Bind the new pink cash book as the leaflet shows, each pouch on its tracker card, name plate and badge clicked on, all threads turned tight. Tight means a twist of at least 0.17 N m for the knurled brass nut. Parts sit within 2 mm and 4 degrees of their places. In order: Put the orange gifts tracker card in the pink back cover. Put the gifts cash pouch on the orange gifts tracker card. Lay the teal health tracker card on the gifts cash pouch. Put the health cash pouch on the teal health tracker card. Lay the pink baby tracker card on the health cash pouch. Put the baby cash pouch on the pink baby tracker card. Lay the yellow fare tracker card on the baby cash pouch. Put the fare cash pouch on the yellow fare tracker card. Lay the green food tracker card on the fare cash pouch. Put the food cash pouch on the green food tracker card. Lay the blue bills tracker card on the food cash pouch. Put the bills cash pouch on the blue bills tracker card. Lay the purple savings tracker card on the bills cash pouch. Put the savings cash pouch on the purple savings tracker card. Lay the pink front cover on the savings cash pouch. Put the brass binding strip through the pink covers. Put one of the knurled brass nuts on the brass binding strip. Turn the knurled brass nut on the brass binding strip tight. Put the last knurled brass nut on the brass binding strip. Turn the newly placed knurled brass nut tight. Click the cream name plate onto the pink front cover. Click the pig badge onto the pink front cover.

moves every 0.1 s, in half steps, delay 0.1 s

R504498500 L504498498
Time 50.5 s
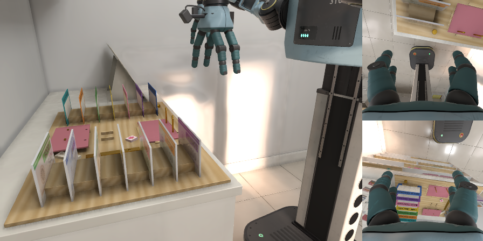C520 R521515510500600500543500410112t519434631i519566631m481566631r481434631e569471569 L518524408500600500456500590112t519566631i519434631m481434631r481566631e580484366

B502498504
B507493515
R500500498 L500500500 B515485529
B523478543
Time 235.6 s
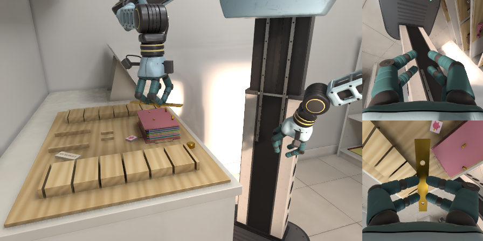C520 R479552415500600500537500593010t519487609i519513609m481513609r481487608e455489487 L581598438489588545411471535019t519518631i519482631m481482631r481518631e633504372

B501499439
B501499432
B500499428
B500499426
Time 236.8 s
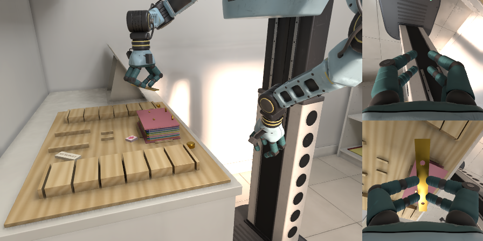C520 R465552467501600500577500564010t519487609i519513609m481513609r481487608e478489542 L567598439512588545438471573019t519518631i519482631m481482631r481518631e581504355

hold
Rr500502499
hold
hold
R508504497500504500500
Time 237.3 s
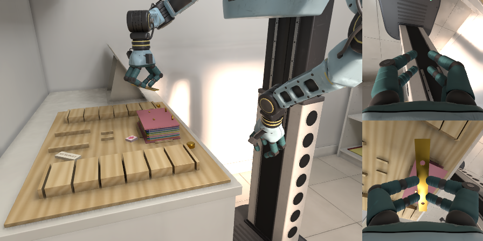C520 R465552466501600500577500564010t519487609i519513609m481513609r481487609e478489541 L567598438512588545438471573019t519518631i519482631m481482631r481518631e581504355

R515510492500508500500
R527522481500516500500
R540534471500524500500
R555550461500534502500
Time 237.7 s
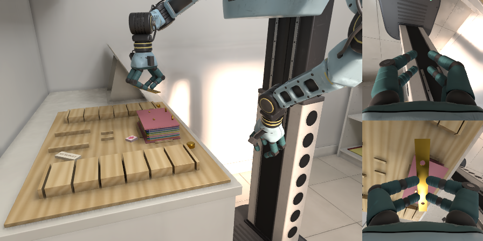C520 R469555464501600500581499558010t519487609i519513609m481513609r481487609e479492539 L567598438512588545438471573019t519518631i519482631m481482631r481518631e581504355

R563558453500542502500
R563558453500542502500
R558550458500538500500
R544538469500528500500
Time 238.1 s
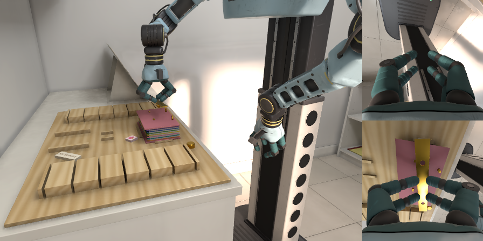C520 R478565456500600501593500538010t519487609i519513609m481513609r481487609e482501532 L567598438512588545438471573019t519518631i519482631m481482631r481518631e581504355

R529524479500518500500
R517512489
hold
R504502499498502500500
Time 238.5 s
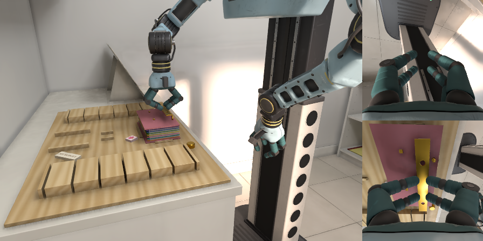C520 R482568453500600501595500530010t519487609i519513609m481513609r481487609e483503529 L567598438512588545438471573019t519518631i519482631m481482631r481518631e581504355

R502500502
hold
hold
R504498501
